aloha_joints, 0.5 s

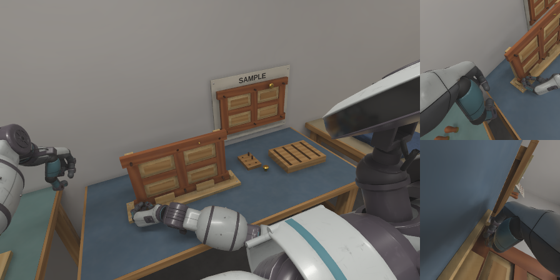R joints 61 -15 -53 74 -15 -36 -54, 785 416 850, 97 0 -25, -3 99 -12, 0, tips 21 45 153, 34 61 154, 8 66 154. L joints 148 83 -109 89 100 -64 -12, 699 619 1134, 1 0 -100, -96 29 -1, 12, tips 24 -36 133, 26 -81 135, 9 -55 93. Torso joints 430. Base. Camera -65 370 1610, 82 -28 -50, -37 -93 -9
[2.588, 1.449, -1.903, 1.560, 1.752, -1.124, -0.205, 0.10, 0.024, -0.036, 0.133, 0.026, -0.081, 0.135, 0.009, -0.055, 0.093, 1.058, -0.268, -0.932, 1.289, -0.256, -0.633, -0.940, 0.00, 0.021, 0.045, 0.153, 0.034, 0.061, 0.154, 0.008, 0.066, 0.154, 0.430, 0.000, 0.000, 0.000]

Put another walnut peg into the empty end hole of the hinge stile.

[2.587, 1.447, -1.904, 1.559, 1.753, -1.124, -0.206, 0.10, 0.024, -0.036, 0.133, 0.025, -0.081, 0.135, 0.009, -0.055, 0.093, 1.082, -0.258, -0.950, 1.273, -0.248, -0.627, -0.911, 0.00, 0.021, 0.047, 0.152, 0.033, 0.060, 0.154, 0.008, 0.064, 0.153, 0.430, 0.000, 0.000, 0.000]
